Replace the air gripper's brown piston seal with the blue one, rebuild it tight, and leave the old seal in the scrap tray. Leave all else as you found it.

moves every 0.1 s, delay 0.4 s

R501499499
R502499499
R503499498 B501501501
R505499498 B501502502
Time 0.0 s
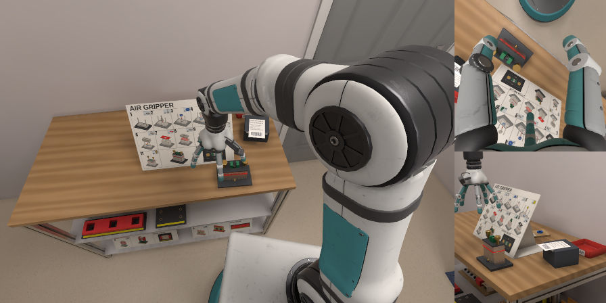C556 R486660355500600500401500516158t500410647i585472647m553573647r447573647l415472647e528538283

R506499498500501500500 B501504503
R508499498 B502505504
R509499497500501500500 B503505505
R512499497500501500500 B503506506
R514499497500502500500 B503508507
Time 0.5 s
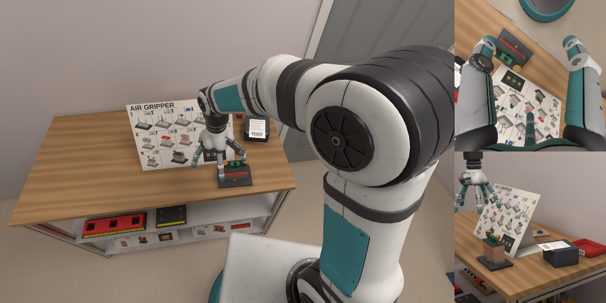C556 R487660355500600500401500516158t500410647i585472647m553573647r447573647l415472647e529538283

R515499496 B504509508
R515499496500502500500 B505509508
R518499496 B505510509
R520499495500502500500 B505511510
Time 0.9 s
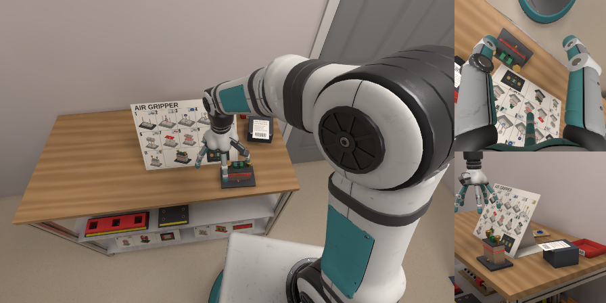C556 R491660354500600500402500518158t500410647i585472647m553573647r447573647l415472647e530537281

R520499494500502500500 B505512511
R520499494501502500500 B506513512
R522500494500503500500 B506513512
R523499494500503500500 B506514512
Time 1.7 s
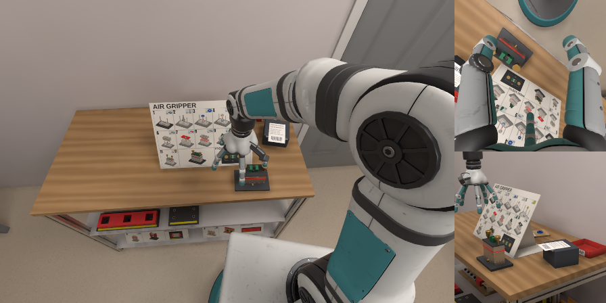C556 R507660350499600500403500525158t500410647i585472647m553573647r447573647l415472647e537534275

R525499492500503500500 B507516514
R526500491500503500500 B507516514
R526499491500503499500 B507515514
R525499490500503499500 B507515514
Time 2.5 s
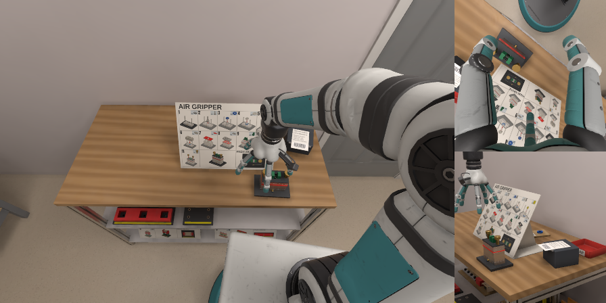C556 R527660345500600500405500532158t500410647i585472647m553573647r447573647l415472647e543532268

R523500491500503500500 B507514513
R522500490500503500500 B506513512
R521499491500503500500 B506513512
R520499491500502499500 B506513511
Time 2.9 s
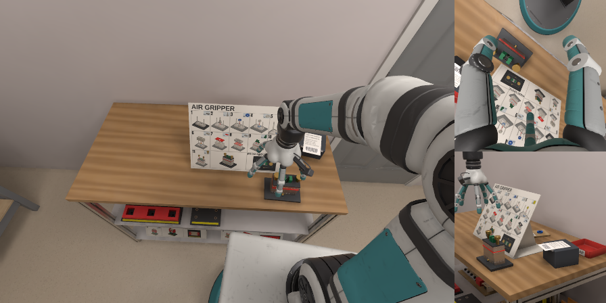C556 R537660341500600500406500535158t500410647i585472647m553573647r447573647l415472647e545532263

R518499491500502499500 B506512511
R517500492500502500500 B505511510
R516500492500502500500 B505510509
R515499493 B504509508
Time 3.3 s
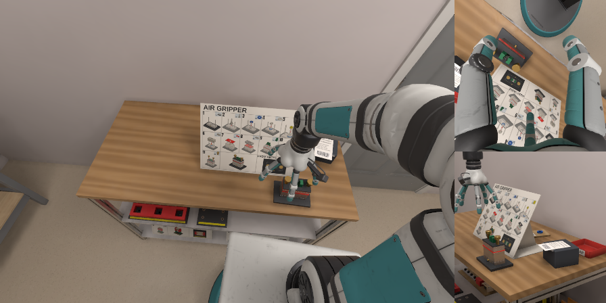C556 R546660337499600500408499539158t500410647i585472647m553573647r447573647l415472647e545531259

R514499494500501500500 B504508508
R512499494500502500500 B503508507
R510500494 B503507506
R509500495 B503505505
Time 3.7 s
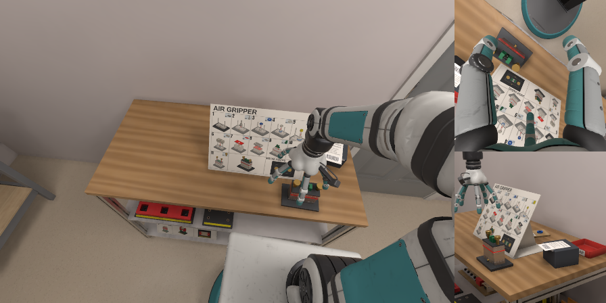C556 R553660334500600500409500542158t500410647i585472647m553573647r447573647l415472647e546531257

R508499496 B502504504
R506499497500501500500 B501503503
R504499497 B501502502
hold
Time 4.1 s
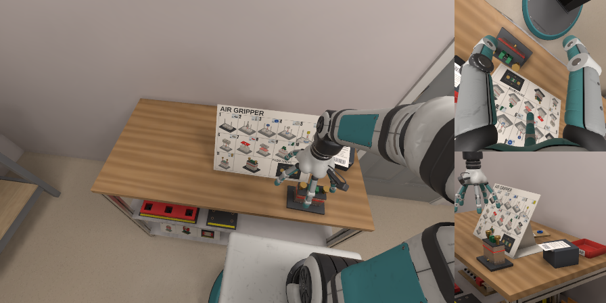C556 R558660332500600500410500544158t500410647i585472647m553573647r447573647l415472647e546531255

hold
R501500500
hold
hold
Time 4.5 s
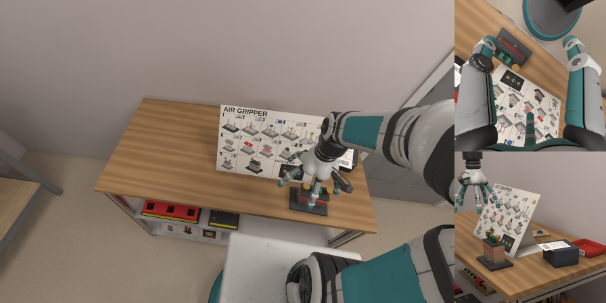C556 R560660331500600500411500545158t500410647i585472647m553573647r447573647l415472647e546531254

R501500500500505500500t500501500i499500500l501500500
R502500500500511500500t500504500i496501500m498497500r502497500l504501500
R502499501500521500500t500507500i493502500m496494500r504494500l507502500
R503499501500530500500t500510500i491503500m494492500r506492500l509503500
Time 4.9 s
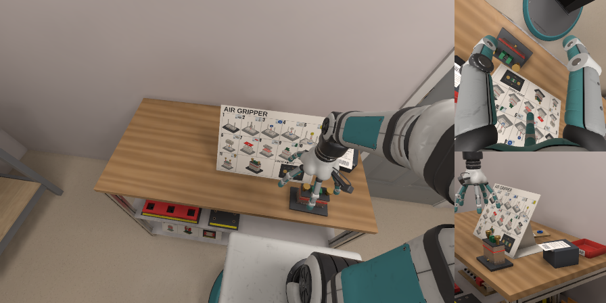C556 R560660331500600500411500545158t500410647i585472647m553573647r447573647l415472647e546531255

R503500501500536500500t500510500i490503500m494491500r506491500l510503500
R504501501500539500500t500509500i490504500m494491500r506491500l510504500
R504502502500541500500t500506500i490504500m494491500r506491500l510504500
R504502502500541500500t500505500i490504500m493491500r507491500l510504500
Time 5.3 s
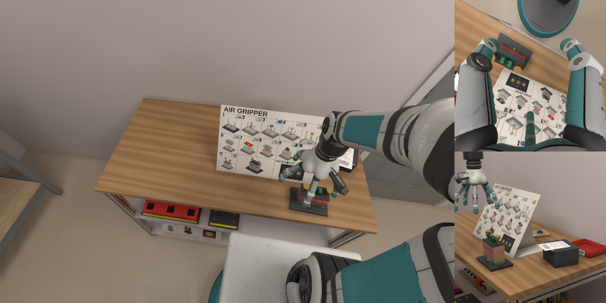C556 R560660331500600500427500569149t500417647i578474647m549567647r451567647l422474647e546531255

R503502502500541500500t500505500i490503500m493491500r507491500l510503500
R503503502500541500500t500506500i490503500m493491500r507491500l510503500
R504504502500541500500t500508500i489503500m493491500r507491500l511503500
R504505502500541500500t500508500i489503500m493491500r507491500l511503500
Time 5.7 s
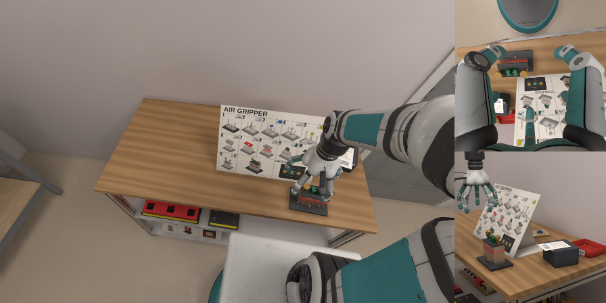C556 R562660332500600500472500596128t500427647i568478647m542557647r458557647l432478647e546531256

R504506502500541500500t500509500i489503500m493491500r507491500l511503500
R504506502501541500500t500509500i489504500m493491500r507491500l511504500
R504507502501542500500t500509500i489504500m493490500r507490500l511504500
R503507501500542500500t500509500i489504500m493490500r507490500l511504500
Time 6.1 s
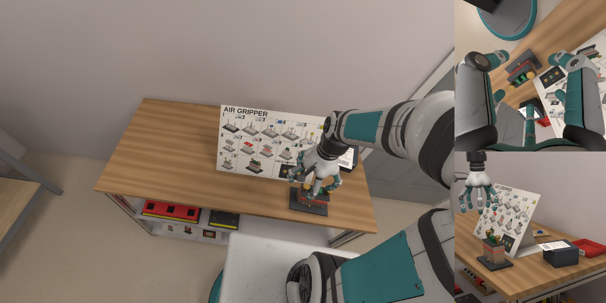C556 R563662333500600500532500595105t500435647i556482647m534547647r466547647l444482647e547531259

R503508502500541500500t500510500i489504500m493490500r507490500l511504500
R504508502500541500500t500510500i488504500m493490500r507490500l512504500
R504508502500541500500t500511500i488504500m493490500r507490500l512504500
R504508501501541500500t500511499i494502499m496495499r504495499l506502499
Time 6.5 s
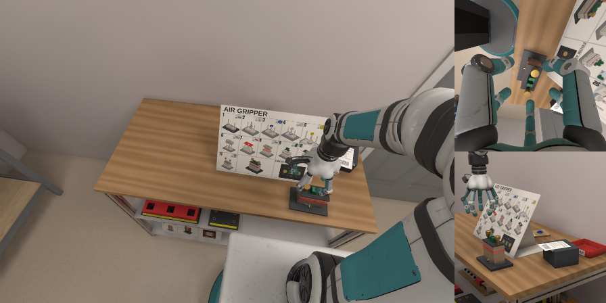C556 R564665335500600500581500558080t500446647i543486647m526536647r474536647l457486647e548532263

R503509501501541500500t500511499i494502499m497496499r503496499l506502499
R503508501500541500500t500511500
R504508502500541500500t500503499i495501498m497496498r503496498l505501498
R504508502500541500500t500513495i479507490m487482490r513482490l521507490
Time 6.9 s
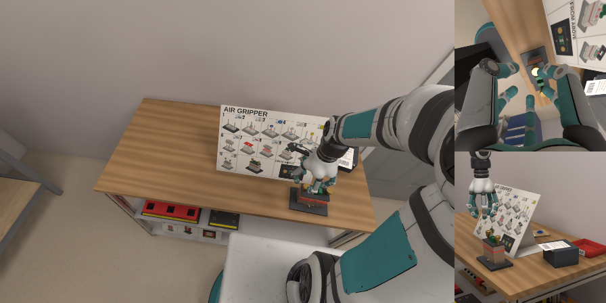C556 R565669336500600499600500501053t500458647i530491647m518525647r482525647l470491647e549532267

R504509502500541500500t500502500i500500501m500500501r500500501l500500501
R503508502500541500500t500502501
R503507502501538500500t500498502i505498503m503504503r497504503l495498503
R503507501501533500500t500501501i505498502m503504502r497504502l495498502
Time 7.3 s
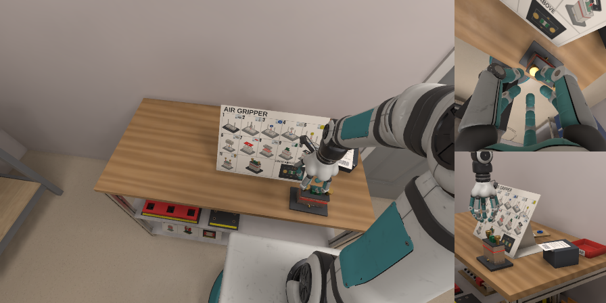C556 R567673337500600500582500443039t500468646i524492645m515521645r485521645l476492645e550533271

R502505500500524500500
R502502500500515500500r498503501
R501501499500507499500
Ri501500500m501501500l499500500
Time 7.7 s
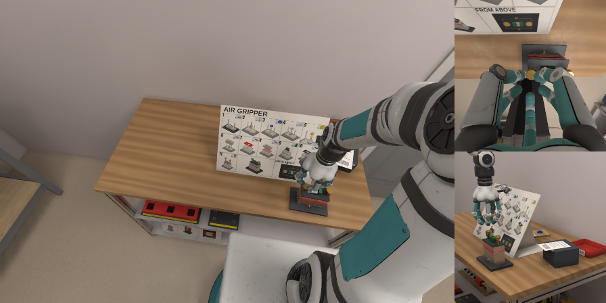C556 R568676338500600500538500407034t500472646i522493646m514519646r486519646l478493646e551534276

R500499499500500500500
hold
hold
hold
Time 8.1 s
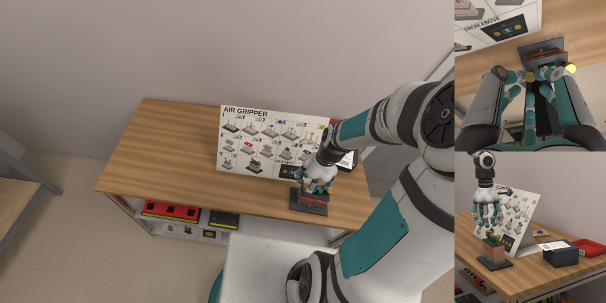C556 R568678338500600500519500402037t500473646i525492647m515521647r484522647l475492647e552535277

hold
R501499498
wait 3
R501504499
R501510499
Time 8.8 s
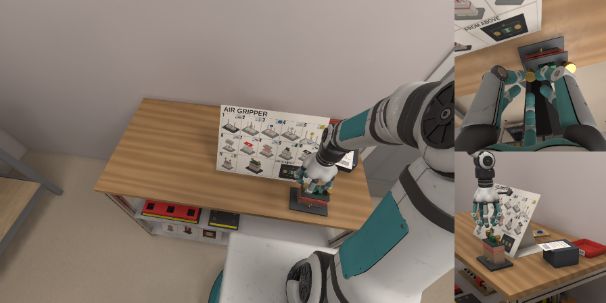C556 R568677338500600500519500402038t500473647i526492647m516522647r484522647l474492647e552535277

R500514500
R500515500
R501513499
R501510499
R500505499
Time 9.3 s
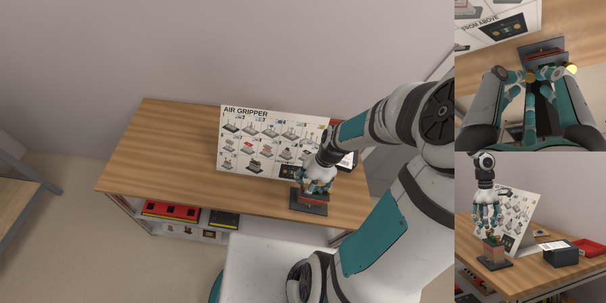C556 R568680338500600500519500402038t500473647i526492647m516522647r484522647l474492647e553535279

hold
hold
hold
R501500499500499500500t500503500i496501500m498497500r502497500l504501500
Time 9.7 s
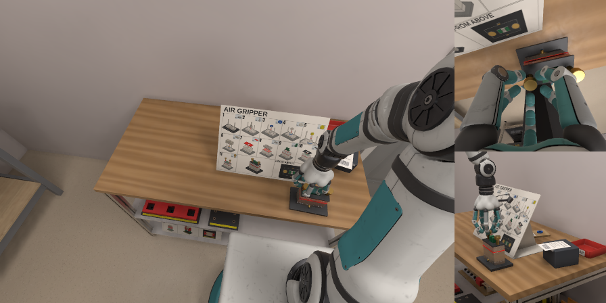C556 R568685338500600500519500402038t500473647i526492647m516522647r484522647l474492647e554537284

R501500499500498500500t500505500i495502500m497496500r503495500l505502500
R501499499500497500500t500505500i495502500m497496500l505502500
R501499499500495500500t500505500i494502500m497495500r503495500l506502500
R501499499500487500500t500505500i494502500m497495500r504495500l506502500
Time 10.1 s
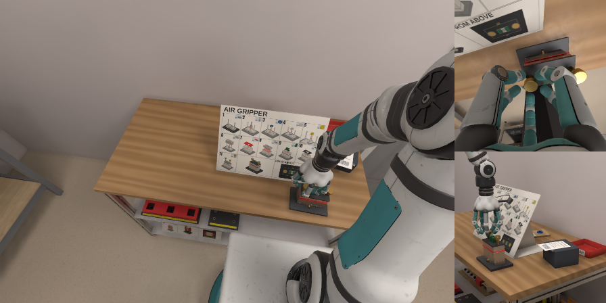C556 R568686338500600500520500402037t500474647i525492647m516522647r484522647l475492647e554538285

R500499499500476500500t500505500i494502500m497495500r504495500l506502500
R500499499500463500500t500500499i496501499m496495499r501499499l501500499
R501500499500453501500t500504498i493501496m496494496r505494496l507502496
R501500499500449501500t500510495i484504491m491487491r510487491l515505491
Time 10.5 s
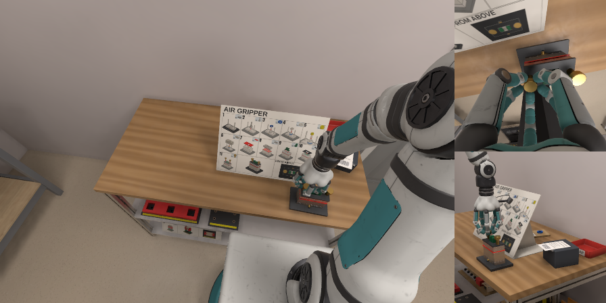C556 R568686338500600500530500405025t500480647i519494647m512517647r488516647l481494647e554538285

R500499499500448500500t500516492i478506486m487482486r515482486l522508486
R500499499501448500500t500516491i477506485m487482486r516481485l523509485
R500499499500448500500l522509486
R501498499500448500500m487481486
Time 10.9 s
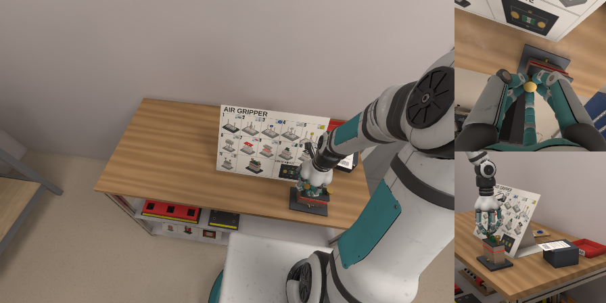C556 R568686338500600500581500441021t500481646i517495647m511515647r488514647l483494647e554538285

R501498499500447500500
R501499499500447500500r516482485l521509486
R500498499500448500500
R500498499500448501500
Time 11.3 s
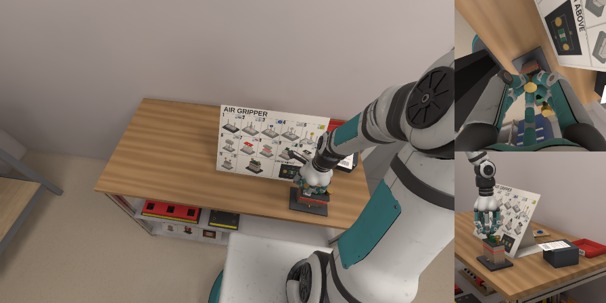C556 R568686338500600500600500504020t500483646i517496647m510515646r488514647l484494646e554538285

R501499499500448501500
R500499499500448500500
R500498499500447500500i477504485
R500498499500447500500
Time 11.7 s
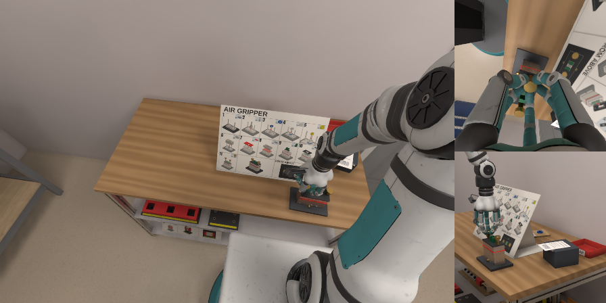C556 R568686338500600500568500573020t500483646i517496647m510515646r488514647l483494646e554537285

R500499499500448500500
R500498499500448500500i477504486r516483486
R500498499500448500500
R500499499500448500500
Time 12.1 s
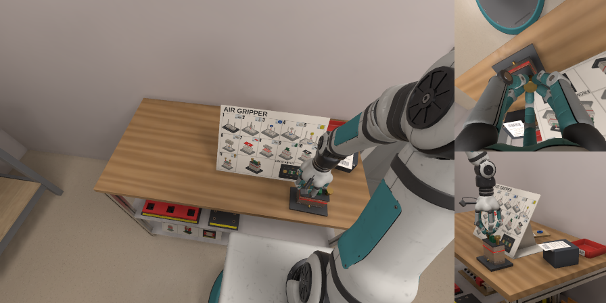C556 R568686338500600500497500600020t500482646i517495647m511515646r489514647l483494646e554538285

R500498499500448500500
R500498499500448500500
R500499499500448500500
R500499499500447500500
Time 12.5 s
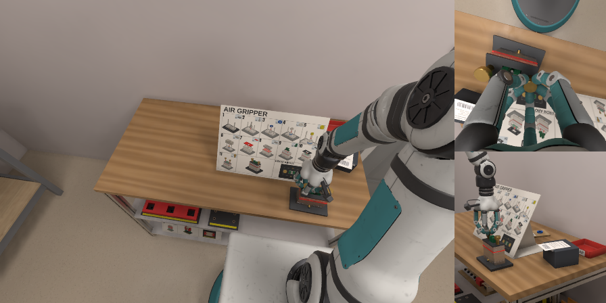C556 R568686338500600500428500569020t500482646i517495647m511514646r489514647l483494646e554538285

R500498499500447500500
R500498499500448500500
R500499499500448500500
R500499499500461501500
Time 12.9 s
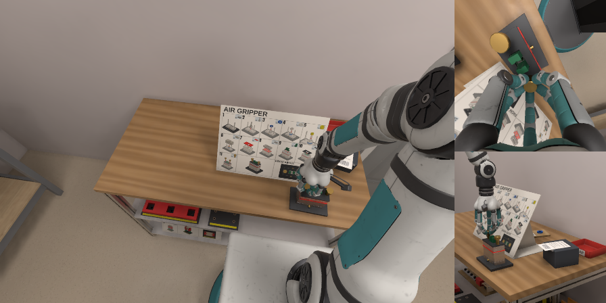C556 R568686338500600500400500499020t500482646i517495647m511514646r489514647l484494646e554538285

R500498499500482501500
hold
hold
R500499499500501500500t500511494i483503490m490487491r512488491l515507491
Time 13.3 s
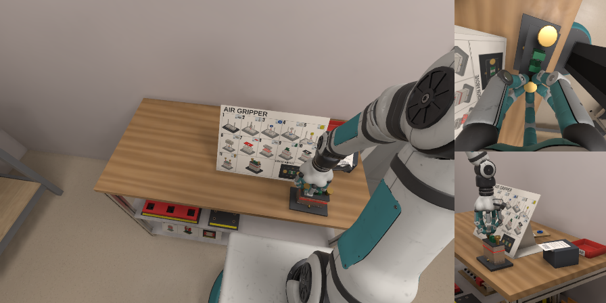C556 R568686338500600500428500431020t500482646i517495647m511514646r489514647l484494646e554538285

R500499499500502500500t500503499i495501498m497496498r504496498l504502498
R500499499500503500500t500499500i501500500m500501500r499500500l499500500
R500499498501505500500r499500500
R500499499501513500500t500499499m500500499r499500499
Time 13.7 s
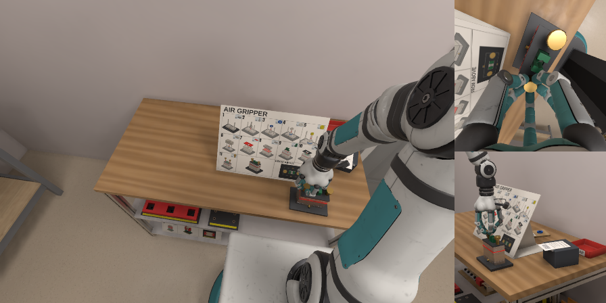C556 R568686338500600500433500425020t500482646i517495647m511514647r489514647l483495646e554538285

R500499499500524500500i500500499m500501499r499501499l499500499
R500499499499537500500t500497499i502499499m501503499r498503499l497499499
R501499499500547500500t500496500i504499499m502504500r498503500l496498500
R501500499500552500500m502503500l497498500
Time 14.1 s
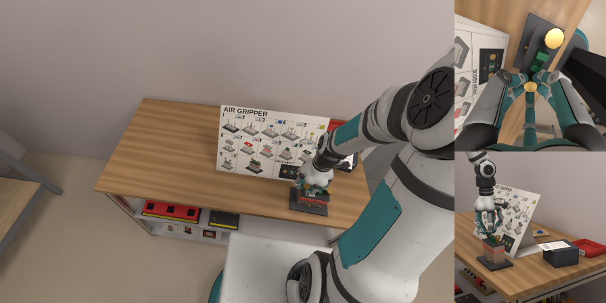C556 R568686338500600500426500433024t500480647i519494647m513516647r488516647l482494647e554537285

R500500498500553500500t500499500
R500499499500552500500r500501500
R501499499500552500500
R501499499500552500500r500501500
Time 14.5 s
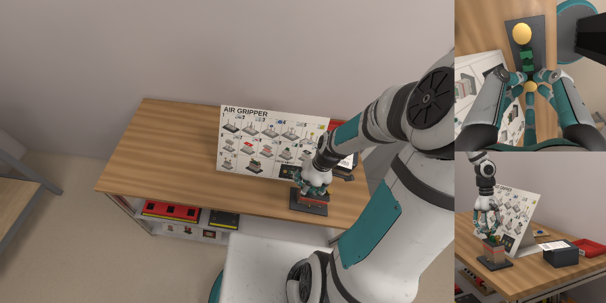C556 R568686338500600500402500481030t500477646i521493646m514519646r486518646l479493646e554537285

R501499499500552500500t500500501m499500500
R500499499500552500500l499500500
R500500499500552500500
R500500499500552500500
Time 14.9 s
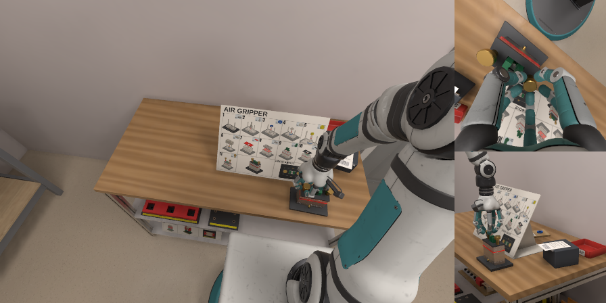C556 R568686338500600500417500555032t500476646i523493646m515519646r486519646l478492646e554537285

R501499499500552500500
R501499499500552500500
R501499499501552500500
R501499499501552500500
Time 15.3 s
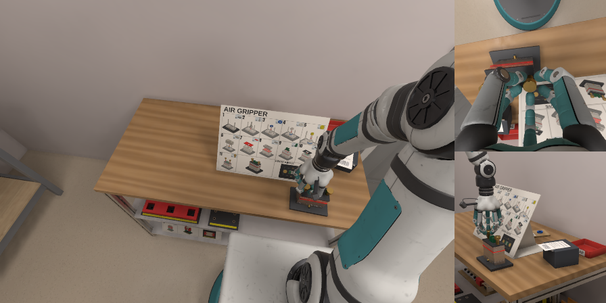C556 R568686338500600500479500598032t500476647i523493646m514520646r486519646l477492646e554537285

R500499499500553500500
R500500499500553500500
R501500499500552500500
R501499498500552500500
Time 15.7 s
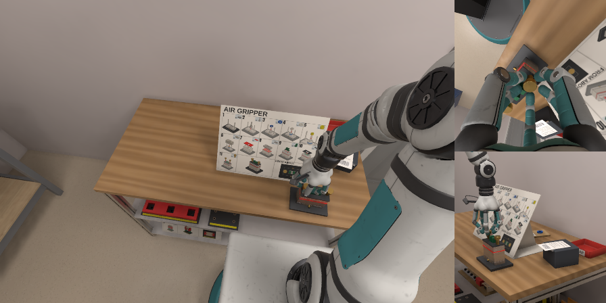C556 R568686338500600500561500579032t500476647i523493646m514520646r486519646l477492646e554537285

R501499499500552500500
R500499499500552500500
R500499499501552500500
R500499499501552500500
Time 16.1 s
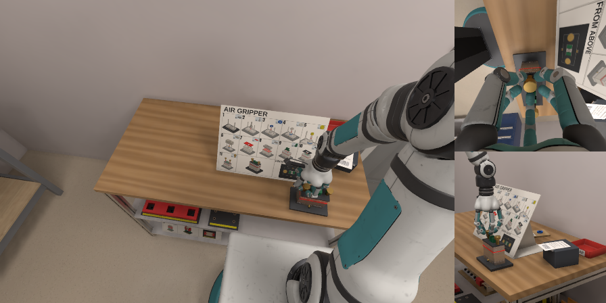C556 R568686338500600500597500523032t500476647i523493646m514520646r486519646l477492646e554537285

R501500499500552500500
R501500499500552500500
R501499499500552500500
R500499499500539500500
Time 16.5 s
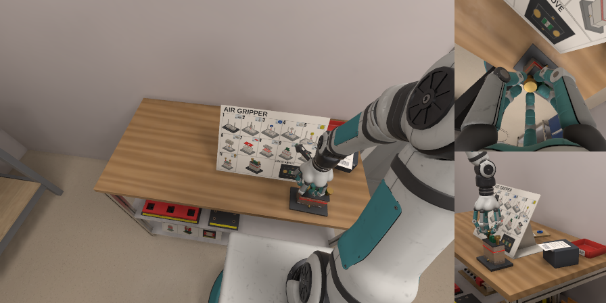C556 R568686338500600500580500440032t500476647i523493646m514520646r486519646l477492646e554537285

R500499499500518500500
hold
hold
Rt500501500
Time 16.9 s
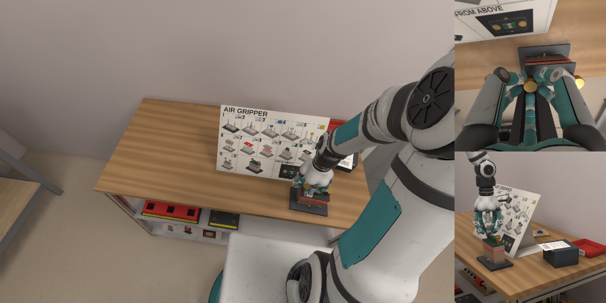C556 R568686338500600500522500403032t500476647i523493646m514520646r486519646l477492646e554537285

R501500499500499500500t500504500i497501500m498497500r502497500l503501500
R501500499500498500500t500506500i496501500m498496500r503496500l504501500
R501499499500497500500t500506500i496501500m498496500
R500499499501495500500t500506500i496501500m497496500r503496500l504502500
R500499499501487500500t500500499i496501500m497496500r500499500l504502500
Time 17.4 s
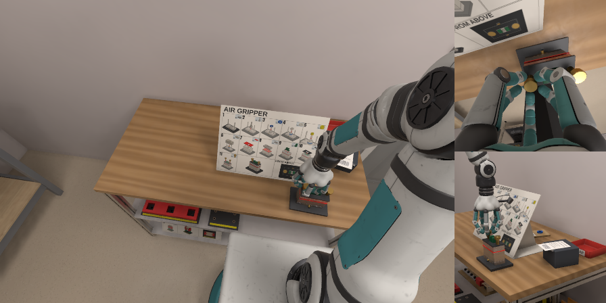C556 R568686338500600500519500402031t500477647i523493646m514519646r486519646l477492646e554537285

R501499498500476500500i496501500m500500499l504502500
R501500498500463500500t500502499i499500500m499498499r502498499l501500500
R500500499500453500500t500510496i492502495m495492495r507492495l508503495
R500499499500448500500t500516493i484505490m489485491r512485490l516506490
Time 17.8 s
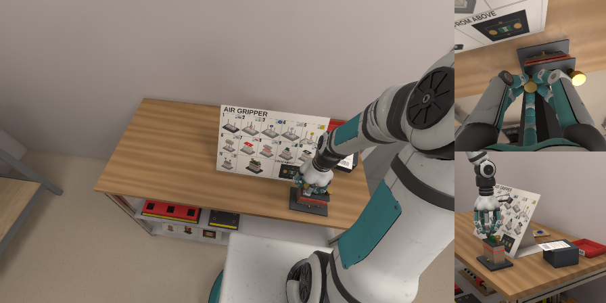C556 R568686338500600500526500403023t500482648i519494647m512517647r488516647l481494646e554537285

R501499499500448500500t500519490i477506486m486480486r515481486l521508486
R501499499500448500500r515481485
R501499499500448500500i479505487
R501499499500448500500r516482486
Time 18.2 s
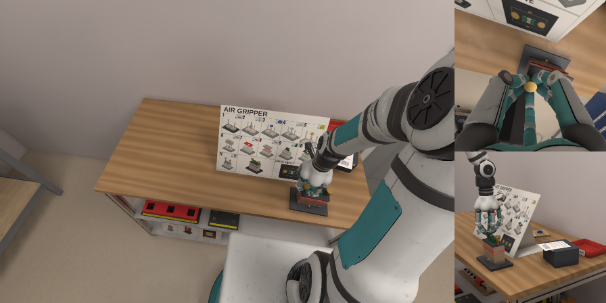C556 R568686338500600500575500433022t500482647i518495646m511516647r488515647l483494646e554537285

R501499499500448500500
R501499499500447500500
R501499500500447500500
R501499500500448500500
